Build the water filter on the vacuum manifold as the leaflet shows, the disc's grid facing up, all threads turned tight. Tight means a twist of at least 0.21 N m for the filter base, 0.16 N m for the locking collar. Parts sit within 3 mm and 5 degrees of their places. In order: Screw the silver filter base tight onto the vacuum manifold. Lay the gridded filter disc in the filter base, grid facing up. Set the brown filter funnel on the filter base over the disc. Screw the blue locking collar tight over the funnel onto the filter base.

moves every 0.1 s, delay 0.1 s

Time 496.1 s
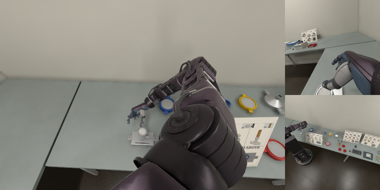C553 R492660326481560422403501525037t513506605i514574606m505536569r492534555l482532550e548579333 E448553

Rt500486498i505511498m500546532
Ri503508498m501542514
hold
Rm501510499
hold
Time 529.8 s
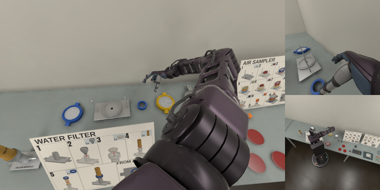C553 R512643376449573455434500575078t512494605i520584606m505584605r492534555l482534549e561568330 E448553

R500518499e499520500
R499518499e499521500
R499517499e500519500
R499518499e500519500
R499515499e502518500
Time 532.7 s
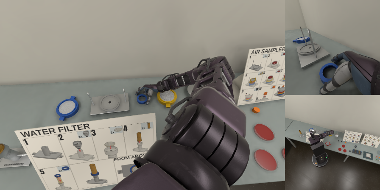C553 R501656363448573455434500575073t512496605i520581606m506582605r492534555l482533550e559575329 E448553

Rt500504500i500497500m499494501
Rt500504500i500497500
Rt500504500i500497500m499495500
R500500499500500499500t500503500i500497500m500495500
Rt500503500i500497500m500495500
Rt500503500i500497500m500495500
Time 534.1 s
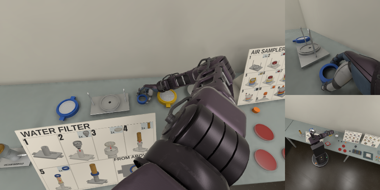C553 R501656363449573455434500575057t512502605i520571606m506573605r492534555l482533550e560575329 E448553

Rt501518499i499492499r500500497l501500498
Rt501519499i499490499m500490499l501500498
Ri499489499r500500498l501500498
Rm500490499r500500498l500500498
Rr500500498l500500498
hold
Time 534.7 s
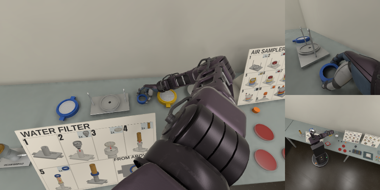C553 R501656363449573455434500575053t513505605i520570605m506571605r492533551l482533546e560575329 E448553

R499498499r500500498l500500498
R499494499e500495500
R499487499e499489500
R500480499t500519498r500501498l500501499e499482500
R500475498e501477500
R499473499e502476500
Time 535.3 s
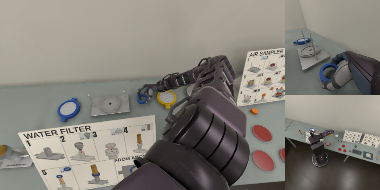C553 R501656363449573455434500575053t512505605i520570605m506571605r492533549l482533544e560574329 E448553

R499476499e500478500
R500477499e499478500
R499476499e499478500
R499476499e499478500
R500477499e499479500
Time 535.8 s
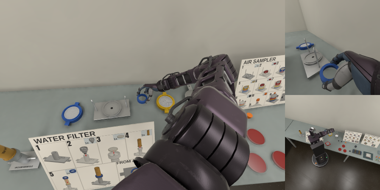C553 R501654363449573455434500575053t512505605i520570605m506571605r492534548l482534543e560573329 E448553

R500476499e499478500
R499477499e499478500
R499477499e499479500
R499476499e500478500
R499477499t502519499i500491500r500501499l500501499e499479500
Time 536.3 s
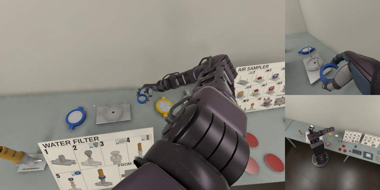C553 R501655363449573455434500575053t512505605i520570605m506571605r492534548l482534543e560572329 E448553

R499483499e497484500
R500490499e497491500
hold
hold
hold
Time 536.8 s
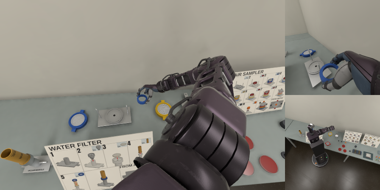C553 R501656363449573455434500575053t512505605i520570606m506571605r492535547l482535543e560575329 E448553

hold
R497492492500496501500
R494485484499490501500
R491478476497485501500
R489472470497481502500
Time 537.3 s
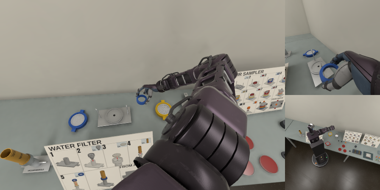C553 R500653360451572451430500571053t512505605i520570606m506571605r492535547l482535543e560572329 E448553

R488466464496478502500
R487463460496475502500
R486462458495474502500
R485462458495474502500
R484461458495473501500
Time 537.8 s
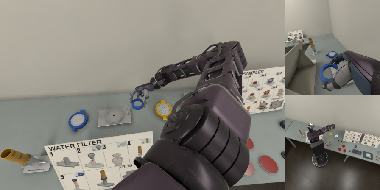C553 R495636341472567431408501538053t512505605i520570606m506571605r492535547l482535543e563562331 E448553

R484462459495474501500
R485463459495474501500
R485463459495475501500
R487468464495478501500
R489473470496482500500
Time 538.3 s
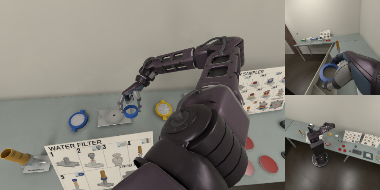C553 R488617319507561421400501492053t512505605i520570606m506571605r492535547l482535543e561560332 E448553

R492481479497487500500
R495488487498492500500
R497494493
hold
Rt502519499i498490499r499501500
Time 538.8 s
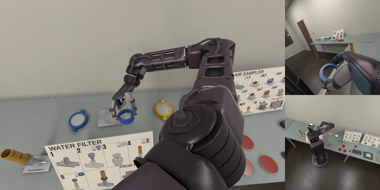C553 R486608310523557421404500471053t512505605i520570606m506571605r492535547l482535542e557563334 E448553

hold
hold
hold
R499500498
hold
hold
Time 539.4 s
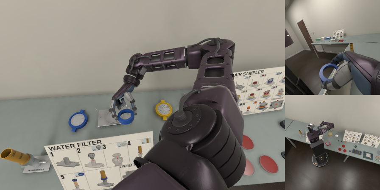C553 R485608310523557421404500472053t513505605i519570605m506570605r491536547l482535542e557563334 E448553

hold
B501502500
B505506501
R498499498 B510511501
B516518502
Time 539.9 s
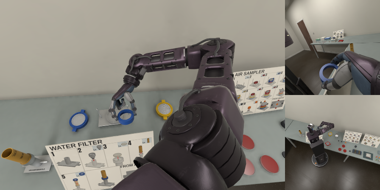C553 R485608309523557421404499472053t513505605i519570605m506570605r491536547l482535542e556563334 E448553

B521524503
Rt500520498i500491499 B526530504
B529535504
B533540505
B537544505
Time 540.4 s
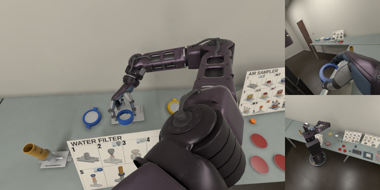C553 R485608309523557421404500472053t512505605i520570605m506571605r491536547l482535542e559563334 E448553

B540546505
B542549506
B543551506
B544553506
B546554506
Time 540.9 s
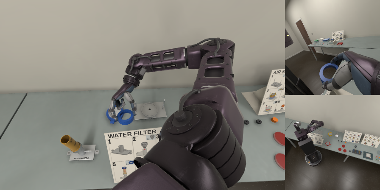C553 R485608309523557421404500472053t512505605i520570605m506571605r491536547l482535542e560563334 E448553

B545553507
B545553507
B543550506
B541549506
B538545505
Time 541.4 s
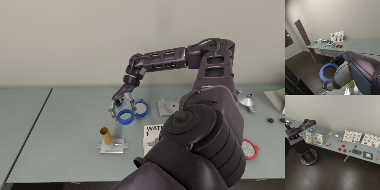C553 R486608310523557421404500472053t512505605i520570605m506571605r491536547l482535542e561563335 E448553

B536543505
B532537504
B528533504
B524528504
B519522503
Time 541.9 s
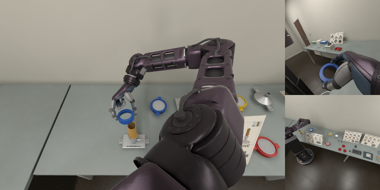C553 R486608310523557421404500472053t512505605i520570605m506571605r491536547l482535542e560563334 E448553

B514516502
B509510501
hold
hold
hold
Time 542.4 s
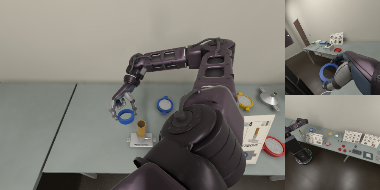C553 R486608310523557421404500472053t512505605i520570605m506571605r491536547l482535542e558563334 E448553

B500500500
hold
hold
hold
hold
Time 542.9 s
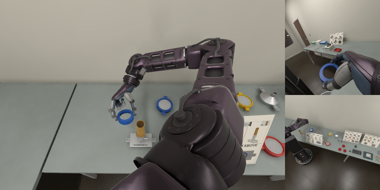C553 R485608309523557421404500472053t512505605i520570605m506571605r491536547l482535542e557563334 E448553

hold
hold
R500510501
R500522503501500500500
R501533505
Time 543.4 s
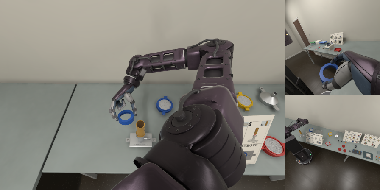C553 R485611310523557421404500472053t512505605i520570605m506571605r491536547l482535542e556563334 E448553

R501540506502501500500
R502540506
R502535505502501499500
R501525504
R500516502
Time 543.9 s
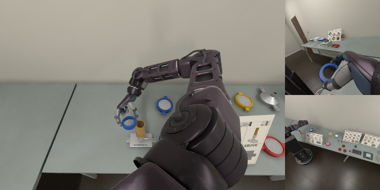C553 R487630313522559422404501473053t512505605i520570605m506571605r491536547l482535542e552572334 E448553

R500508500
hold
hold
hold
R499499499
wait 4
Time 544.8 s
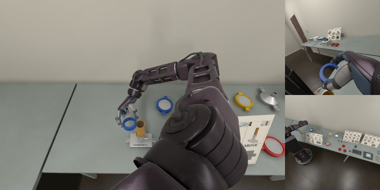C553 R487633314522559422404501473053t512505605i520570605m506571605r491536547l482535542e550574334 E448553

hold
R508502502
R518505506
R525507509
R525509509
R517512506
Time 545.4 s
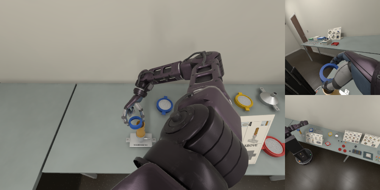C553 R494635317522559422404501473053t512505605i520570605m506571605r491536547l482535542e553573333 E448553

R507514501501500500500
R501512499
R500510499
R500506498
R501503496
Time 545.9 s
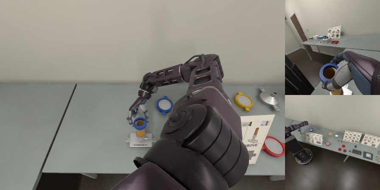C553 R498641318522560423404501473053t512505605i520570605m506571605r491536547l482535542e553575332 E448553

R501501495501500501500
R500500495503500501500
R500500496508500502500
R500501497512500503500
R500502498512500503500
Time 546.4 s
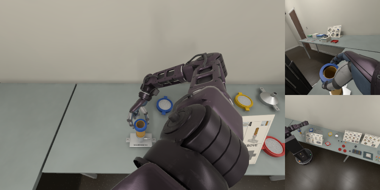C553 R498642317521564426404501473053t512505605i520570605m506571605r491536547l482535542e555573332 E448553

R499503499510500503500
R499505500506500502500
R499505501
R499504500
Rt502519498
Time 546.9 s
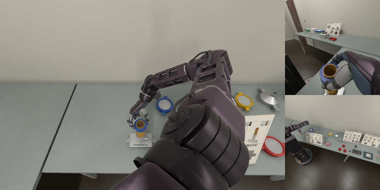C553 R498645317518575436404501473053t512505605i520570605m506571605r491536547l482535542e557571332 E448553

hold
R499499499
hold
hold
R500508500
R500517500
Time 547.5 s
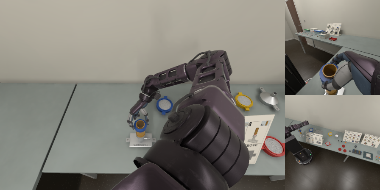C553 R498645317518575436404501473053t513505604i520570605m506571605r491536547l482535542e557571332 E448553

R500525500
R499528499
R499528499
R499526499
R500521499
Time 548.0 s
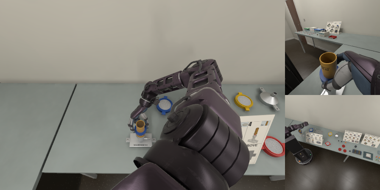C553 R498657318518574436404501473053t513505604i520570605m506571605r491536547l482535542e553580331 E448553

R500515499
R499510499
R499508499
R499507499
R500505499
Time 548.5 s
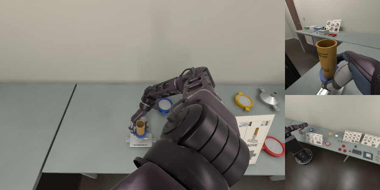C553 R498666318518575436404501473053t513505604i520570605m506571605r491536547l482535542e549586329 E448553

R500502499t500519499
hold
R500500500501504500500
R500500500501509500500
R501500500500514500500
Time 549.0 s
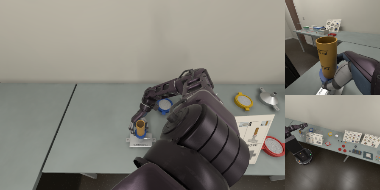C553 R498667318517575436403500475053t513505605i520570605m506571605r491536547l482535542e549587329 E448553

R502501500500518500500
R502501500500523500500
R502500500500525500500
R502500500500523500500
R502500499500520500500
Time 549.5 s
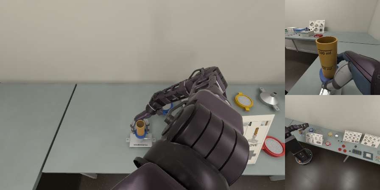C553 R498667318494575434400500510053t513505605i520570605m506571605r491536547l482535542e558583326 E448553

R501501499500515500500
R500500499500510499500
R500500500
hold
hold
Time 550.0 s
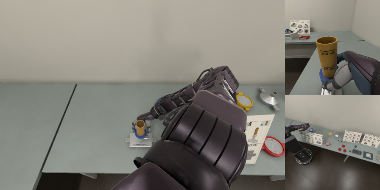C553 R498667318479575437406501533053t512505605i520570605m506571605r491536547l482535542e563581324 E448553

R499501499500499500500t500510500i499495500m500495500
R499501500500498500500t500501500i499500500m500499500
R499500500500498500500t500498500i500502500m500502500
R499500499500497500500t499496500i500504500m500504500
R499500499500493500500t499493500i500510500m500509500r500500501l500500501
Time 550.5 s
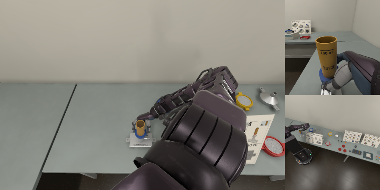C553 R499667318480575437405501531057t513503605i520572605m506572605r491536547l482535542e563581324 E448553

R498500499499488500500m499508500r501497503l501498504
R497499500499481500500t500498500i500505500m499505500r500498505l500499503
R495499499499474500500r500499503l501498503
R494500499498465500500r500500502l500499504
R494500498497458500500t500501500r500500502
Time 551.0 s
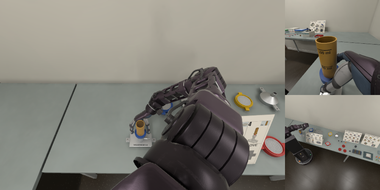C553 R498667318501574433400500498070t512498605i520581605m505580605r492534551l482533546e556584327 E448553

R494500498497453499500
R494499497498451498500r500500502e441513509
R495499496499456499500r500500502l501500501e442502511
R496499496500463500500e445490512
R497499495500466500500r500500502e447485509
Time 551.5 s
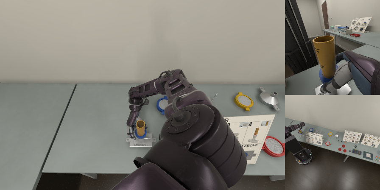C553 R498667317551571452431500427070t512498605i520581605m505580605r492534554l482532550e530591331 E448553

R498499495500461500500r500500501e443485504
R499499494500454499500e441486498
R500499494501450499500e446488494
R501499493500449499500e456492490
R502500492500451500500e464495489
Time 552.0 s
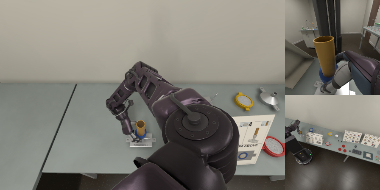C553 R498667317571571502503501400070t512498605i520581605m505580605r492533555l482532550e502583333 E448553

R503500492500455500500e469495488
R503500494500463500500
R502500495500469500500
R502500496500478500500
R502499497500485499500
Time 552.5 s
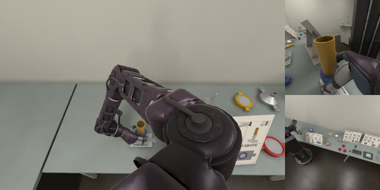C553 R499667316552571548567501426070t512498605i520581605m505580605r492533555l482532550e487581327 E448553

R501499498500493499500
R500500498500498500500
hold
R500500498500500500500
hold
hold
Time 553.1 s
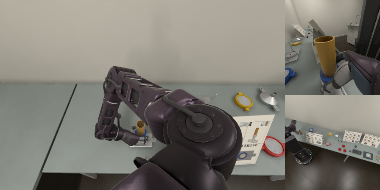C553 R499667316548571552574500433070t512498605i520581605m505580605r492533555l482532550e484581326 E448553

hold
hold
R501499499
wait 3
Rt500504500i500495500m500495500
hold
Rt500504500
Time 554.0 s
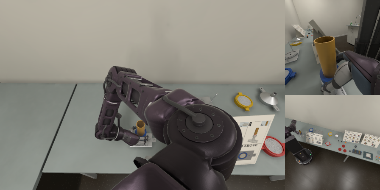C553 R499667316548571552574500433065t512501605i520578605m505578605r492533555l482532550e484581326 E448553

Rt500504500i500495500m500495500
Ri500495500m500495500
Rt500504500i500495500m500495500
Rt500499500i500495500m500499500
Rt500505500i500498500m500497499
Rt501514500i499494500m500493499r500500498l500501498
Rt501523498i499491499m500490498l501500498
R500500499500502500500i499490499r500500497l501500498
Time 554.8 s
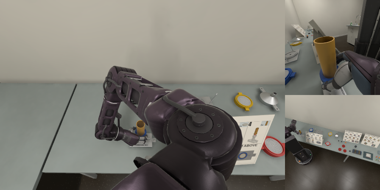C553 R499667316548571552574500433055t512504605i520571605m505572605r492534555l482533550e484581326 E448553

R499500499500507500500t501522497i499489499m500489498l501500498
R499500500500514500500r500500498l500500498
R499500501500523500500r500500498l500500498
R498500502500532500500r500500498l500500498
R498500503500540500500
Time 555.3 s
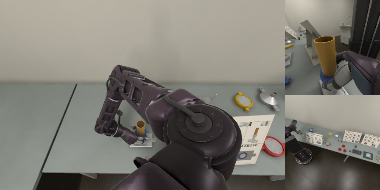C553 R499667316557571542559500419053t512505604i520571605m506571605r492533551l482533546e488581328 E448553

R498500504500546500500t502522498r500500498l500501498
R499500504501551500500
R500500505501553500500
R502500505500553500500r500501499l500501499
R503500504500552501500
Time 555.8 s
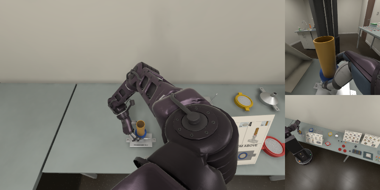C553 R498667317570570485478500402053t513506605i520571605m506571605r492533549l482534544e505584333 E448553

R504500504501553500500
R505500503501553500500
R506500502500553500500r500501499l500501499
R506500501500553500500
R506500499500550500500
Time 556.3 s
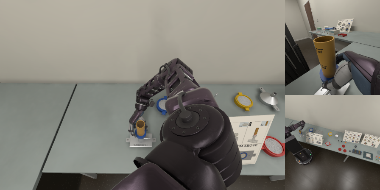C553 R498667318527570434407500462053t513506605i520571605m506571605r492534548l482535543e534582336 E448553

R505500499500545500500e544488490
R505500498500537500500r499501499
R504500498500529500500
R503500498500520499500
R502500498500512499500
